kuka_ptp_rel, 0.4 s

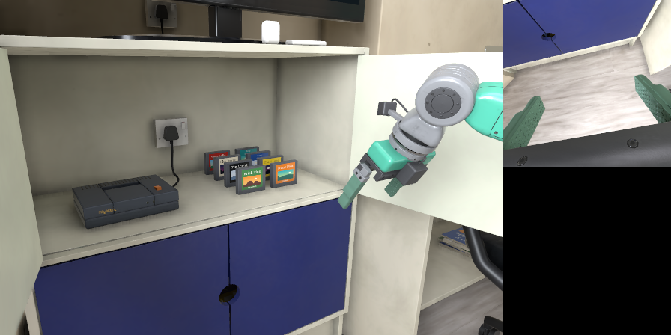R joints 84 44 -95 118 30 -78 29, 489 -96 716, 55 0 -84, 0 -100 0, 110. Torso joints 14. Base. Camera 55 404 941, 83 -48 -27, -50 -86 0

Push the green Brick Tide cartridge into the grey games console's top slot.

PTP_REL {A1 0.43, A2 -0.07, A3 -0.35, A4 0.28, A5 -0.06, A6 -0.07, A7 -0.02}
SET_base({forward 77.5, left 0.0, turn_left 0.11})
